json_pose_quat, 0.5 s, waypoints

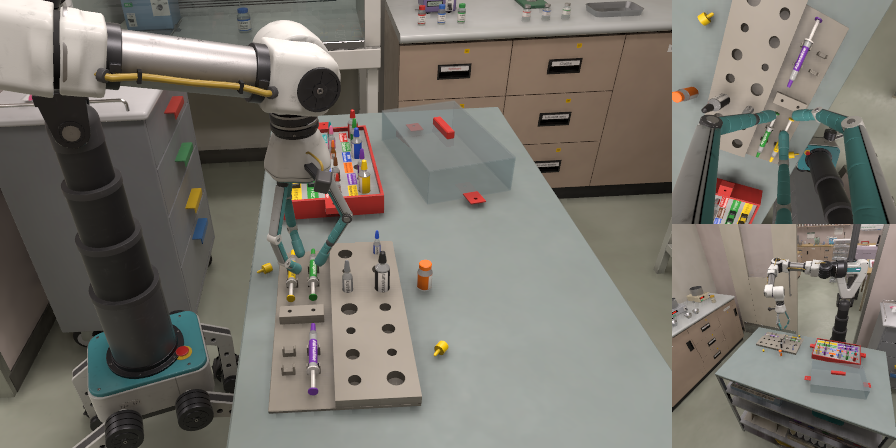R 313 -544 118, 0 1 -100, -91 41 1, 26, tips 0 -19 200, 17 10 200, -17 9 199. Base. Camera 151 -1183 629, 26 78 -57, 94 -34 -4
{"arm": {"position": [0.313, -0.544, 0.118], "rotation": [0.000, -0.543, 0.840, 0.004], "gripper": 0.026, "thumb": [0.000, -0.019, 0.200], "index": [0.017, 0.010, 0.200], "middle": [-0.017, 0.009, 0.199]}, "base": [0.000, 0.000, 0.000]}

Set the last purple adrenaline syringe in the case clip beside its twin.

{"arm": {"position": [0.295, -0.598, 0.056], "rotation": [0.001, -0.584, 0.812, 0.004], "gripper": 0.027, "thumb": [0.000, -0.020, 0.200], "middle": [-0.017, 0.009, 0.200]}}
